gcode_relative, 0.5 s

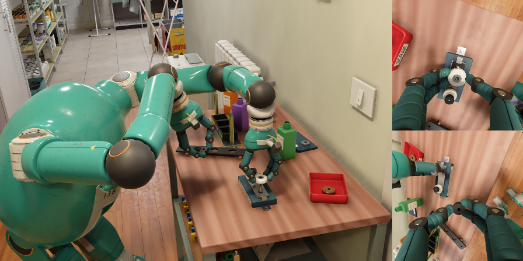R 418 21 161, 32 25 -91, -65 -65 -40, 12, tips 0 -15 145, 12 14 146, -12 15 147. L 566 47 77, 0 -2 -100, -76 -65 1, 27, tips 0 23 145, 12 -21 146, -12 -22 147. Base. Camera 752 -947 688, -31 85 -42, 95 31 -6

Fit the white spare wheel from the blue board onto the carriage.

T1 G91 G1 X0.0 Y0.0 Z0.0 A0.0 B0.0 C0.0 S0.1
T2 G91 G1 X0.2 Y0.6 Z-7.4 A0.5 B-0.1 C0.0 S12.8
